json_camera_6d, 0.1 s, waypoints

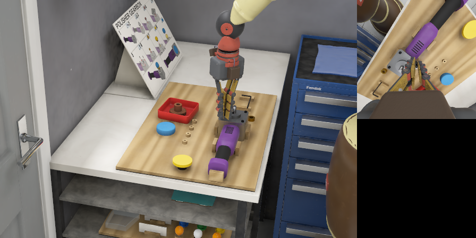R 137 -22 1807, -3 88 47, -88 20 -42, 7. Base. Camera 943, 2 -88 -48
{"arm": {"position": [0.137, -0.022, 1.807], "rotation": [0.469, 0.431, -0.771, -0.883, 0.201, -0.425], "gripper": 0.007}, "base": [0.000, 0.000, 0.000]}

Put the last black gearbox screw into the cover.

{"arm": {"position": [0.137, -0.015, 1.811], "rotation": [0.469, 0.431, -0.771, -0.883, 0.201, -0.425], "gripper": 0.000}, "base": [0.000, 0.000, 0.000]}
